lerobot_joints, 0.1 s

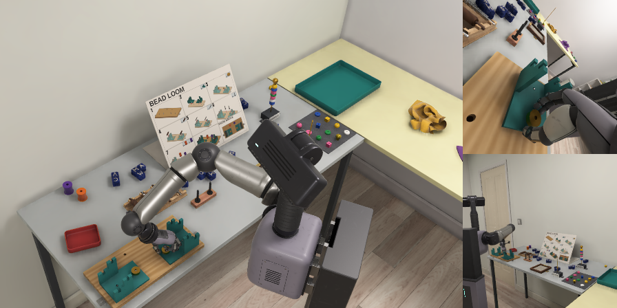R joints 103 9 52 82 -55 -93 -160, 420 -42 839, 0 0 -100, -78 -62 0, 33, tips 13 16 105, 20 62 106, 5 62 105, -8 34 55. Torso joints 740. Base. Camera -48 847 2210, 22 -70 -68, -93 -35 7
{"j1.pos": 103.5, "j2.pos": 9.4, "j3.pos": 52.1, "j4.pos": 82.3, "j5.pos": -55.0, "j6.pos": -92.7, "j7.pos": -160.0, "grip.pos": 41, "thumb_x.pos": 13.0, "thumb_y.pos": 16.2, "thumb_z.pos": 104.7, "index_x.pos": 20.3, "index_y.pos": 62.4, "index_z.pos": 105.7, "middle_x.pos": 4.8, "middle_y.pos": 61.9, "middle_z.pos": 105.0, "ring_x.pos": -8.1, "ring_y.pos": 33.6, "ring_z.pos": 55.4, "t1.pos": 740.5, "forward.pos": 0.0, "left.pos": 0.0, "turn_left.pos": 0.0}

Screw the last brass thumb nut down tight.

{"j1.pos": 103.4, "j2.pos": 9.4, "j3.pos": 52.2, "j4.pos": 82.0, "j5.pos": -54.7, "j6.pos": -92.8, "j7.pos": -159.8, "grip.pos": 30, "thumb_x.pos": 13.0, "thumb_y.pos": 22.2, "thumb_z.pos": 104.7, "index_x.pos": 20.3, "index_y.pos": 55.4, "index_z.pos": 105.7, "middle_x.pos": 4.8, "middle_y.pos": 56.9, "middle_z.pos": 105.0, "ring_x.pos": -8.1, "ring_y.pos": 33.6, "ring_z.pos": 55.5, "t1.pos": 740.5, "forward.pos": -0.2, "left.pos": 0.0, "turn_left.pos": 0.0}
